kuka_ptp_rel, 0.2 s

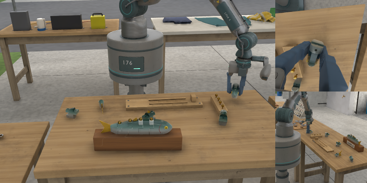R joints -58 62 77 0 41 69, 374 559 49, 0 0 -100, 19 98 0, 32. Torso joints 314. Base. Camera 1603 261 631, -89 -14 -44, -14 99 -2

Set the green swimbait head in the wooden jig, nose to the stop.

PTP_REL {A1 0.01, A2 -0.13, A3 0.22, A4 0.00, A5 -0.09, A6 -0.01}
GRIP(25.6)
